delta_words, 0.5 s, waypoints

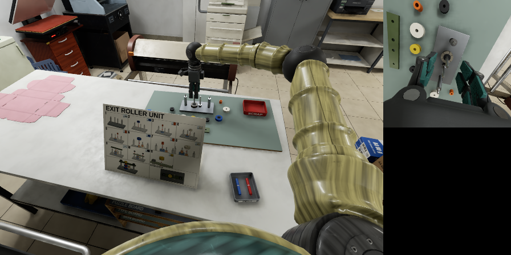R 16 603 866, 0 100 0, 14 0 99, 55. Base. Head -24 46. Camera 725, 0 72 70, 100 0 0

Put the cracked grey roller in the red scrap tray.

R down 80 tipaway 0 E500500
